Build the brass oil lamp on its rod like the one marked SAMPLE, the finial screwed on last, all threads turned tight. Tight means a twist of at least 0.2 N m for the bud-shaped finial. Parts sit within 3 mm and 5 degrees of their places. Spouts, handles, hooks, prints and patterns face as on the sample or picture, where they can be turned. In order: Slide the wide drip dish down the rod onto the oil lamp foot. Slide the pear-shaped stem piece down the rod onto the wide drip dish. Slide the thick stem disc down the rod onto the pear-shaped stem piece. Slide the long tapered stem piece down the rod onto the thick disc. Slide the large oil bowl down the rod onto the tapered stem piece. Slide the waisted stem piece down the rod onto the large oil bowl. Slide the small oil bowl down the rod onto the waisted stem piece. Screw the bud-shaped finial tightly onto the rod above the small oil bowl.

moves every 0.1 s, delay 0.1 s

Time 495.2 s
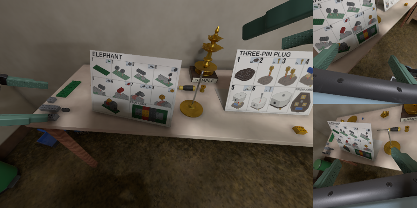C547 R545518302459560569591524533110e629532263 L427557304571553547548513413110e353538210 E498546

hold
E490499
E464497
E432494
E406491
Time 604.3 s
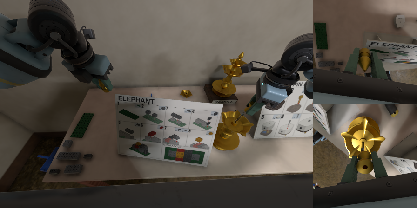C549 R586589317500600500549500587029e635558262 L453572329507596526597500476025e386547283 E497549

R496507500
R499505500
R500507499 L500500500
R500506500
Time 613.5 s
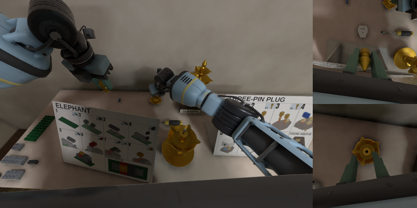C549 R500632382485590541594500535032e558577300 L453572329507596526597500476025e386547283 E497549

hold
R499511504
R499523508
R498529509500501500500
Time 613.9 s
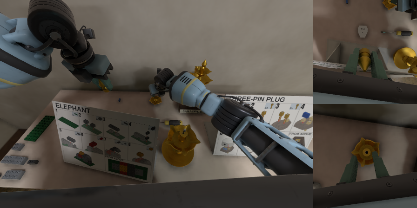C549 R499634383485590541594500535032e556578300 L453572329507596526597500476025e386547283 E497549

R497530509
R497525507
R499516504
R500507502
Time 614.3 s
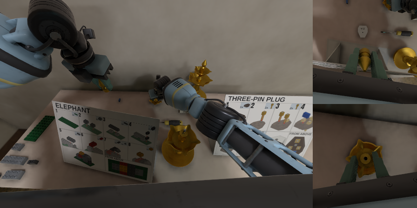C549 R498647386485590541594500534032e542578298 L453572329507596526597500476025e386547283 E497549

hold
hold
R500500500500500500468
hold
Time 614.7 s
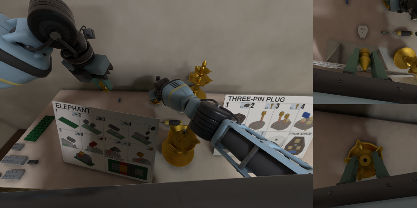C549 R498648386485590541594500534032e538577297 L453572329507596526597500476025e386547283 E497549

hold
hold
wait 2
R500490500
R500478500
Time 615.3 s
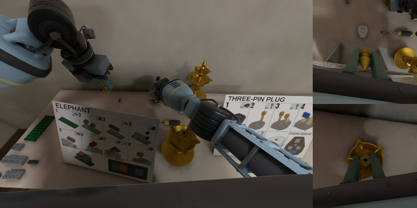C549 R498648386485590541594500534023e538577297 L453572329507596526597500476025e386547283 E497549

R501464498500497500500
R501456494500494500500
R502458489500489500500
R503464484500484500500
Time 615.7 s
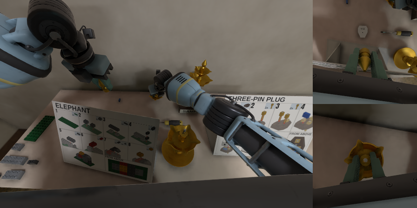C549 R499635385483590541592500538023e552576300 L453572329507596526597500476025e386547283 E497549

R505470481499483500500
R506473478499482500500
R507475475500482500500
R508477473500482500500
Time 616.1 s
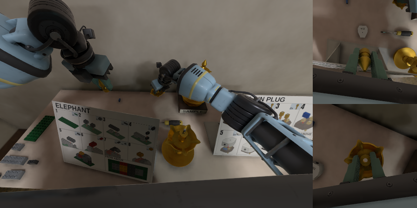C549 R500621377474590535580500560023e567574301 L453572329507596526597500476025e386547283 E497549

R509477470500482500500
R510478469500482501500
R511480467499482501500
R512480466499482500500
